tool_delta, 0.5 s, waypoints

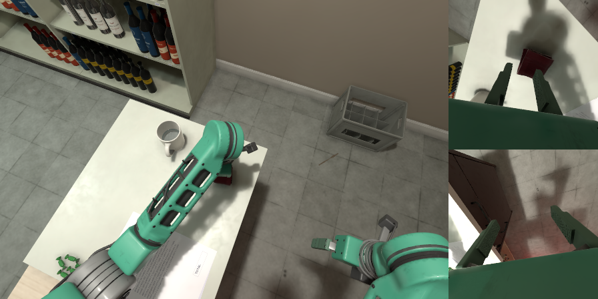R 278 584 -43, 0 100 0, 93 0 -38, 104. L -3 672 211, 1 100 9, -3 9 -100, 41. Base. Head 22 69. Camera 1551, 0 93 36, 100 0 0

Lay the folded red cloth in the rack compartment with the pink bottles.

R499500500 L499558483518499496510 B500500500
